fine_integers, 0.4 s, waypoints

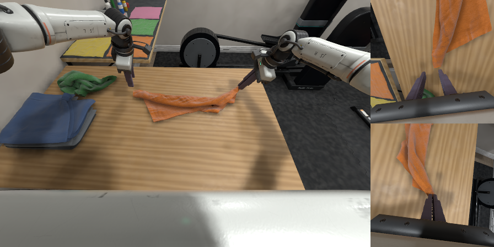R 660 -276 862, 26 25 -93, 97 -2 26, 3. L 661 253 899, 20 21 -96, -97 -5 -22, 42. Base. Head 0 57. Camera 140 0 1329, 54 0 -84, 0 -100 0
66015,-27625,86162,21699,21902,5679,325,66113,25274,89870,-20832,19392,-93,4192,0,0,0,-5,9984

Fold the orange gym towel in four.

66003,-27643,86163,21651,21841,5876,671,59578,21230,90241,-23341,19011,-54,4192,-56,1,-3,-5,9974
